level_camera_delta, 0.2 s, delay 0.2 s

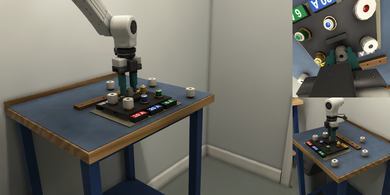R -76 311 1001, 0 100 0, -80 0 -59, 34. Base. Camera 373, -1 32 95, 100 3 0

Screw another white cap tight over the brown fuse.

R500500500500547500515 B500500500
